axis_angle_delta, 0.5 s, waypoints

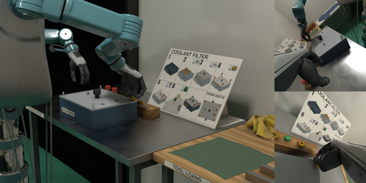R 497 -113 110, 1 0 -100, 88 -48 1, 8, tips 28 45 118, 24 66 125, 6 68 124. L 440 229 122, 0 0 -100, -16 99 0, 50, tips 15 -14 124, 22 -79 125, 4 -79 125. Base. Camera -445 -1349 511, 60 76 -24, 79 -62 0

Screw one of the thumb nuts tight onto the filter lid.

right position: -0.6 -0.3 -0.4; rotation: -0.32 0.93 -0.18 0.6; gripper: 5.2; thumb: -1.3 -3.1 0.5; index: 0.0 1.3 0.0; middle: 0.0 1.1 0.1
left position: -0.1 -0.1 0.0; gripper: 5.0; thumb: 0.0 0.0 0.0; index: 0.0 0.0 0.0; middle: 0.0 -0.1 0.0
base: 0.0 0.0 0.0
